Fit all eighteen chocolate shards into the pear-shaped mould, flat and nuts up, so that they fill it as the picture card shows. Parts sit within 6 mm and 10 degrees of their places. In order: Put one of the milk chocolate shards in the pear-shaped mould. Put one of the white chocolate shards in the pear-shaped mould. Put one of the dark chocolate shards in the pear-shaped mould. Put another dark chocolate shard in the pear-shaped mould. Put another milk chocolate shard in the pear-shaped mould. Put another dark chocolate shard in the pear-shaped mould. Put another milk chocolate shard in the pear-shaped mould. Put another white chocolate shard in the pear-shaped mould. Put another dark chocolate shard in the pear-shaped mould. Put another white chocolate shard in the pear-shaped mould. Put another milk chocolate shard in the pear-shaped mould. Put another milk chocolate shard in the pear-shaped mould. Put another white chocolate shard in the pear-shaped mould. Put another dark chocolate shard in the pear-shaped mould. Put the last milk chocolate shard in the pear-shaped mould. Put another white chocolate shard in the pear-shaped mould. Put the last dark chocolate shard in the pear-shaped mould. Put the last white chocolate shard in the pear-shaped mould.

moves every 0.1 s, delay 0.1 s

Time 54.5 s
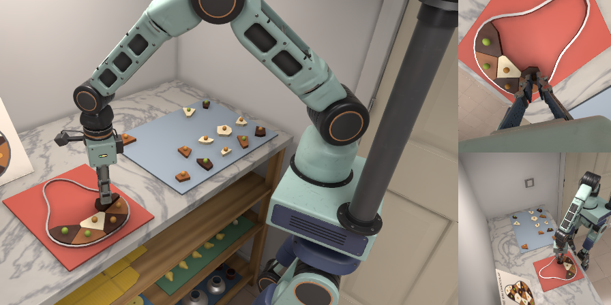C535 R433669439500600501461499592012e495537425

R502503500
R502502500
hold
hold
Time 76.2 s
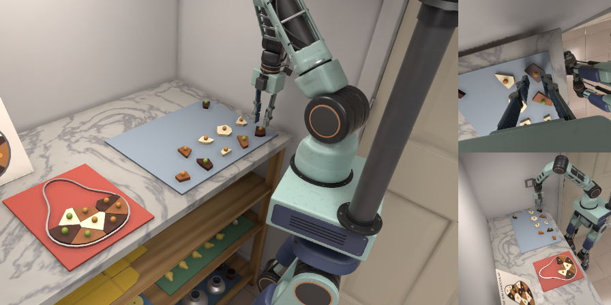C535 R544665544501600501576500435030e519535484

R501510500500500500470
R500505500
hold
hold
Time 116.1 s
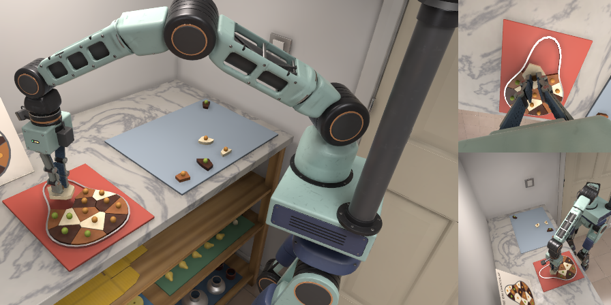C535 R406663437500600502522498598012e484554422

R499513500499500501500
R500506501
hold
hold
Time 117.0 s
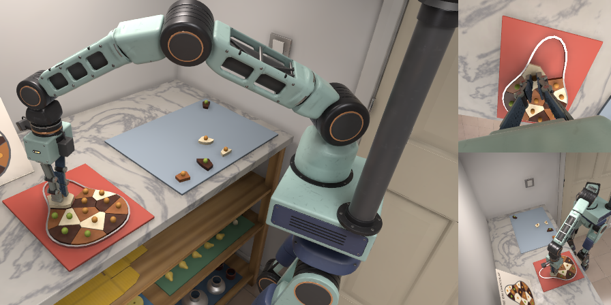C535 R406668437500600501522499598012e483556423

R501503500
R500504500
R500504500
R500504499
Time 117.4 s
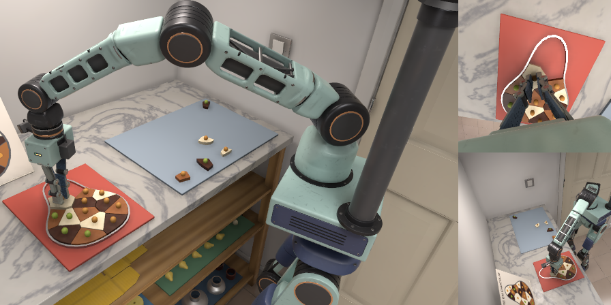C535 R406670437500600501522499598012e483556423

hold
R500501499
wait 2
R500500500500500500510
R500500500500500500508
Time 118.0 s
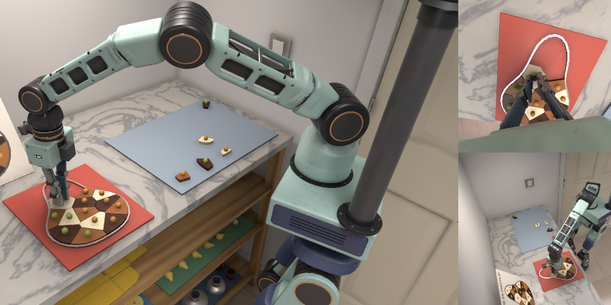C535 R406670436499600501522499598012e482557423

hold
hold
R500495500
R500486500e503494495
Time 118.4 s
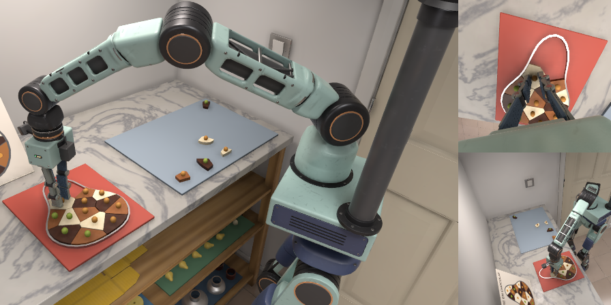C535 R406670436499600501522499598021e483556423

R503478505e507487497
R508475514500501500500
R516479527500502500503
R522486537500503500500
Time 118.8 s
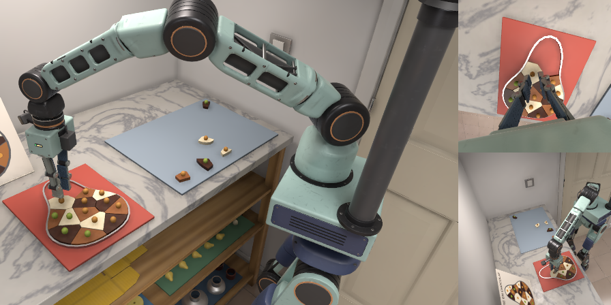C535 R408661441499600501523499597021e487549424

R527492544500504499500
R531494551500504499500
R533495554500504500500
R533495554500504500500
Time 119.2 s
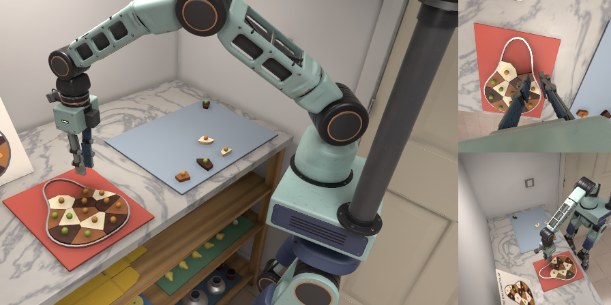C535 R420657461499600501528500596024e492540434

R533496555501504499500
R533497556501504499503
R533497555500504500500e509494524
R533497554500504500500
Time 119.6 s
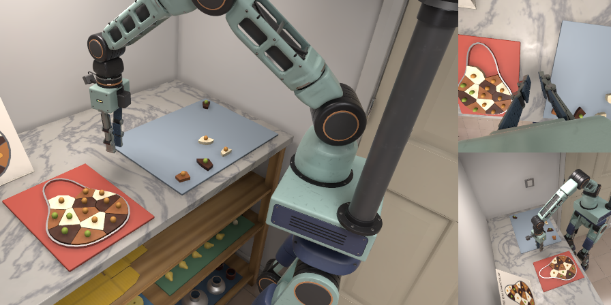C535 R434656485499600501534499594027e496536445

R534499555500504499500
R533500556500504499500
R533500556501504500500
R533500556501504500500
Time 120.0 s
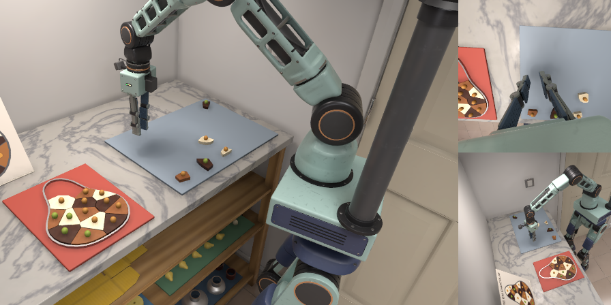C535 R448655510500600501540500592027e500536458

R533501555500505500503
R534502556500505500500
R534502555500504500500
R533502554501504500500e507515530
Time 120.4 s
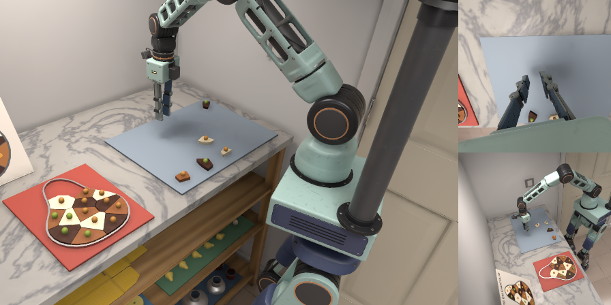C535 R463655534500600500546500589030e504540472

R533503556501504500500
R533504555501504500500
R534504556500504500500
R534505556500505500500
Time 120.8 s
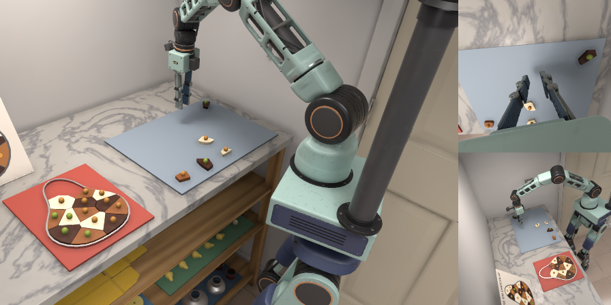C535 R477657558500600500551500586030e509549487

R532506553501505500500
R529507548501504500500
R525508541501503500500
R519510531501502500500
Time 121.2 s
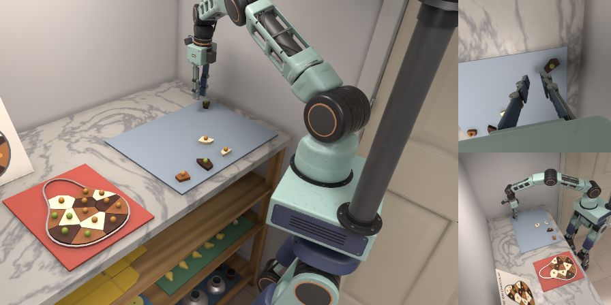C535 R489659580501600500556500583030e516563502

R511510519
R504507508
R501504502501501500500
hold
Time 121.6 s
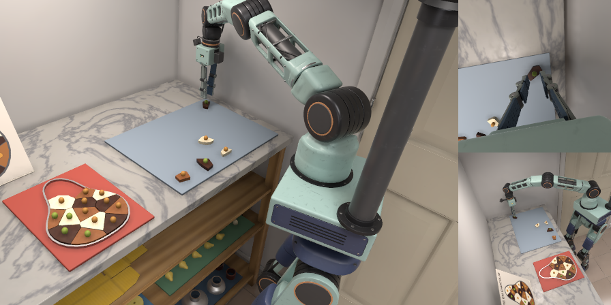C535 R494663587501600500557499582030e519568506

hold
R499509500
R499518499
R500518499
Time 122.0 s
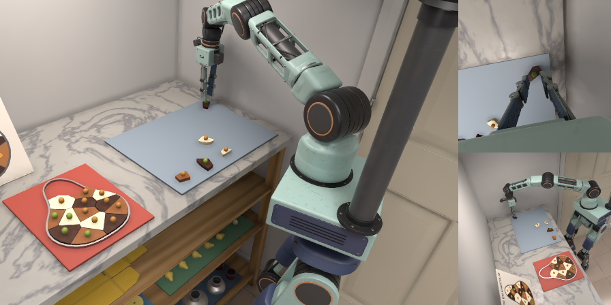C535 R493666587501600501558499582030e518570506

R500510500500500500470
R500505500
hold
hold
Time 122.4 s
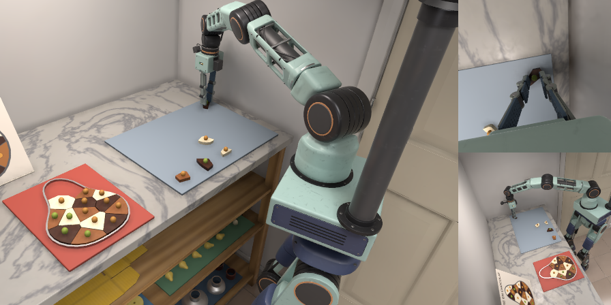C535 R493670587501600500558499582016e518571507

hold
hold
R500498500
R500490500
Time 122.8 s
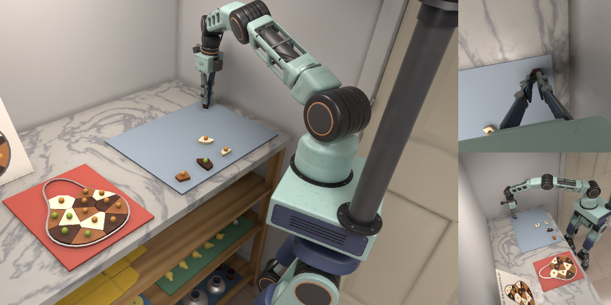C535 R493670587501600501558499582012e518571507

R499480498
R494474490
R488474480
R480480468500501500500e483468474
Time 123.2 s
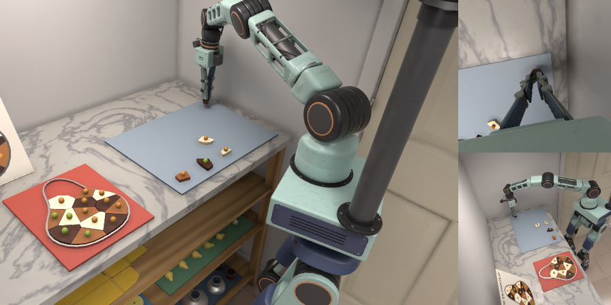C535 R492661584500600501558499582012e517562502

R474488459
R469493451499501499500
R467494446499502499500
R466495445
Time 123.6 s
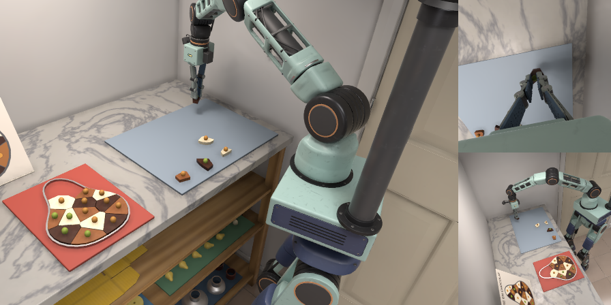C535 R481656565500600501560499580012e509549487

R466496445499502500500
R466497445499502500500
R466497445499502500500e485486463
R466497445499502500500
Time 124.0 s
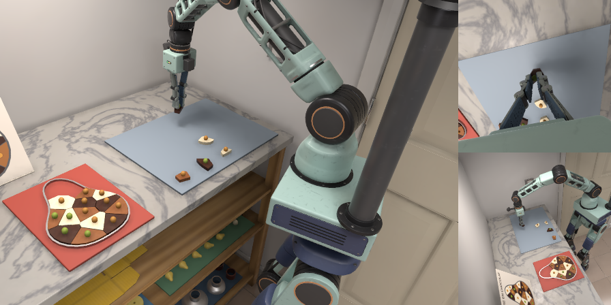C535 R466654541500600501562499578012e503540471

R466498445500502500500
R466500445500502500500
R466500445499502500500
R467501446499502500500
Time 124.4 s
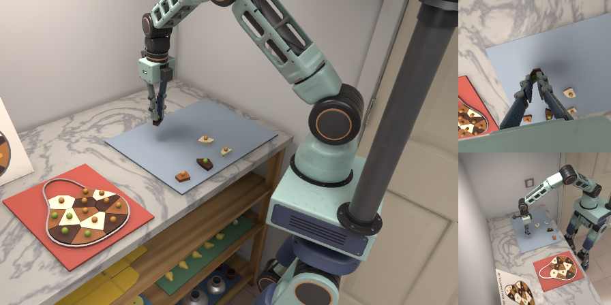C535 R452654517500600502565499576012e499537456

R466501446499502500500
R466502446
R466503446499502500500e489505469
R466503445
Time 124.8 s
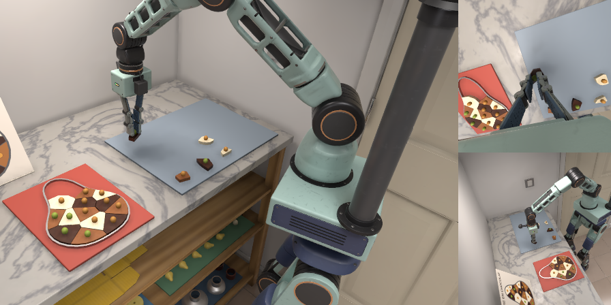C535 R438654493500600501567499575012e495538443

R466504445500502500500
R467505446500502500500
R467505446500502501500
R468506449500502501500
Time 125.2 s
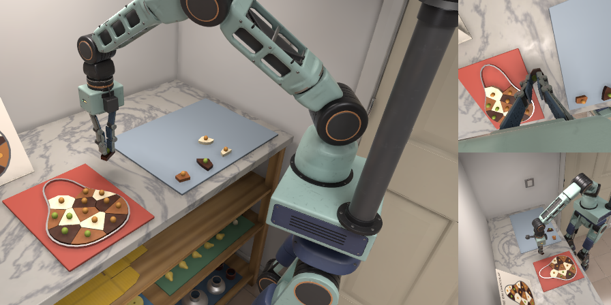C535 R423656469500600501569499572012e490542431

R472508455
R479510466499501500500
R485512476499501501500
R492516487
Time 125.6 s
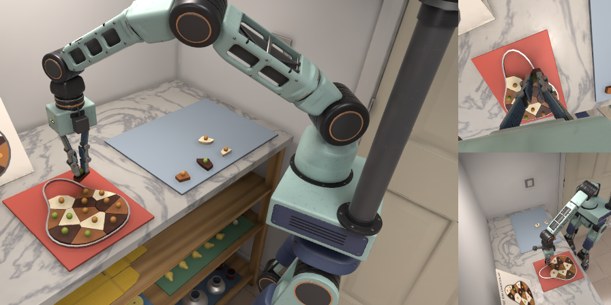C535 R413660451500600501571499571012e486549424

R497518495
R499512500
R500505501
hold
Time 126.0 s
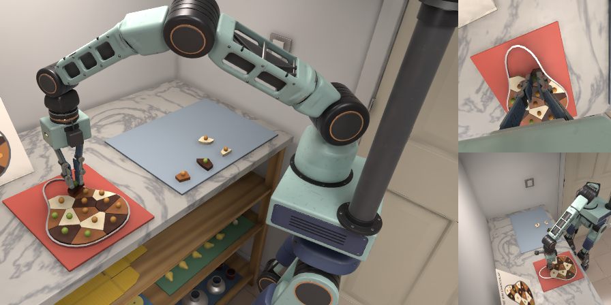C535 R411666449499600501571500571012e485552424

hold
hold
R501501500500501500500
R501503501
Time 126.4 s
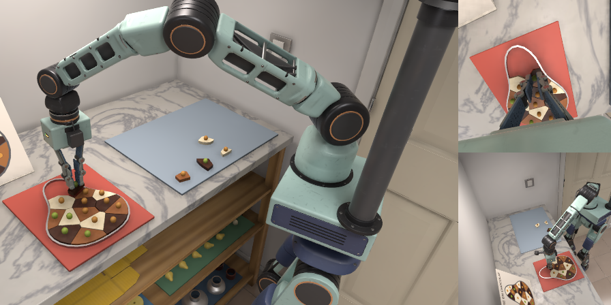C535 R412666449499600501571500570012e485552424

R500503501501501500500
R500503500
R500503498
R500503498
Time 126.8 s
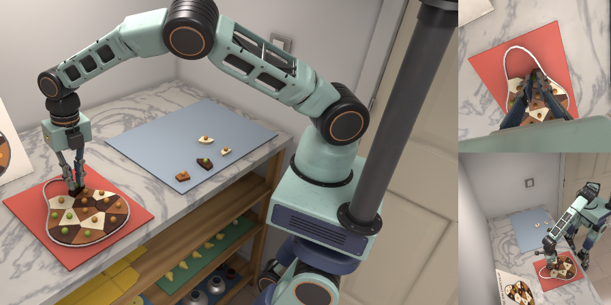C535 R412668449499600502572500570012e484553423

R499503499
R500504499
R501505500
R501504500
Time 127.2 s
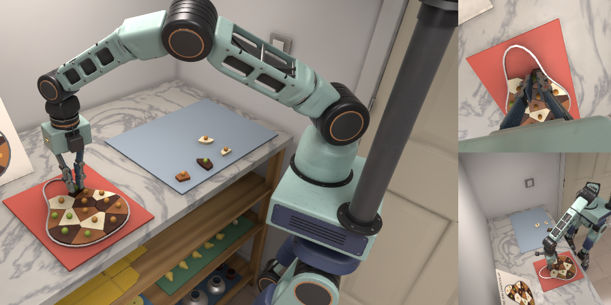C535 R412669449499600502572500570012e484553423

hold
hold
R500501500500500500510
R500501500500500500508
hold
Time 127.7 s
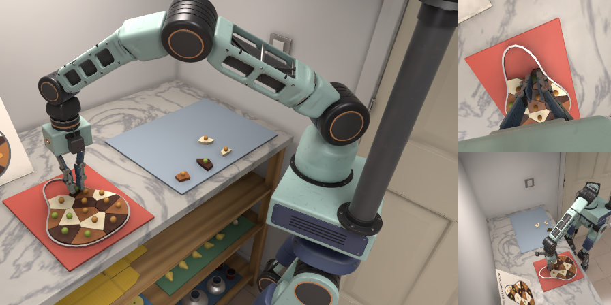C535 R412670449499600502572500570015e484554423

hold
R501495500
R500486500e502495497
R505477502500501500500e507487496
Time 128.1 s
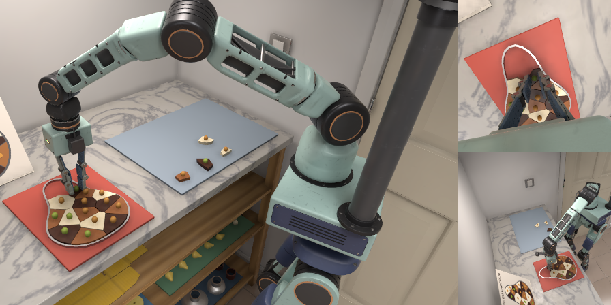C535 R412669449499600501572500570021e484552423

R515470505500502500500
R528473509500503500504
R539481512500504499500
R548490515500504499506
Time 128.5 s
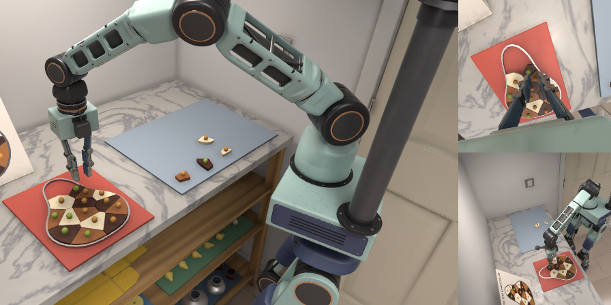C535 R420657452499600501574500567024e493540423

R553494518500505499500
R559496519500506499500
R559498519500506499500
R559501519500506499503
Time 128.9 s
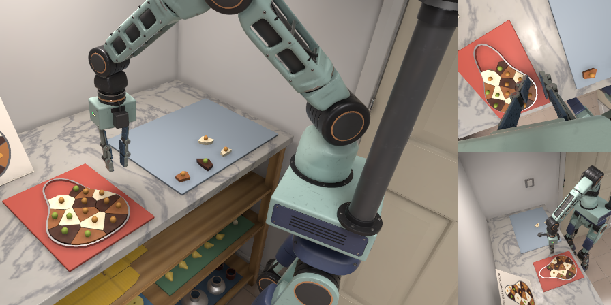C535 R444655460499600501579500561027e505526426

R559504519500506499500
R555506518500506499500
R550508517500505499500e514490509
R543512515500505499500
